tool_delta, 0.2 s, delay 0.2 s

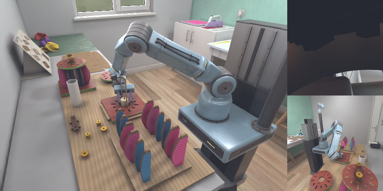R -117 486 733, 15 47 -87, 99 -1 16, 47. Base. Camera 540, 0 53 85, 100 0 0

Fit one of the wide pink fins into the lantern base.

R491497495
